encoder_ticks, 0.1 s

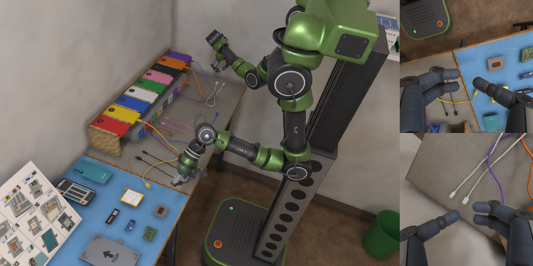R joints 29 18 88 -44 -108 -87, 463 -530 119, 2 -8 -100, 69 72 -4, 18, tips 0 -18 130, 12 17 131, -12 17 131. L joints 12 -26 133 -33 -81 -123, 327 331 122, 8 1 -100, 34 94 3, 18, tips 0 18 129, 12 -17 131, -12 -17 131. Torso joints 749. Base. Camera 83 1015 1063, 21 -70 -68, -93 -36 9
2383,2248,3048,1544,818,1052,18,0,-18,130,12,17,131,-12,17,131,2181,1754,3562,1671,1130,650,18,0,18,129,12,-17,131,-12,-17,131,749,0,0,2048

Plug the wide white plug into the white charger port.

2405,2322,2865,1571,854,1180,18,0,-18,130,12,17,131,-12,17,131,2181,1754,3562,1671,1130,650,18,0,18,129,12,-17,131,-12,-18,131,749,0,0,2048
